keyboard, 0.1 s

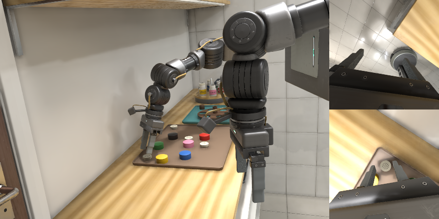R -115 454 1116, -31 94 -15, -43 0 90, 49. L 139 323 576, 0 100 0, -2 0 100, 110. Base. Camera 504, -3 27 96, 100 10 0

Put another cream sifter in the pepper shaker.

R> f1
